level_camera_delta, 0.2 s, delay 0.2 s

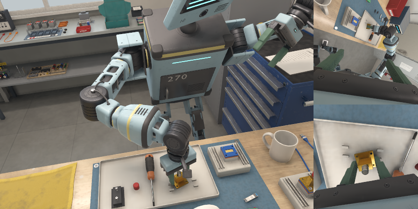R 26 713 501, 0 100 1, -89 1 -46, 46. L 332 376 718, -64 71 -29, -64 -70 -30, 110. Base. Camera 740, -4 61 79, 100 7 0

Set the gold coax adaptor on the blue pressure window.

R500501500500500500479 L500500500 B500500500
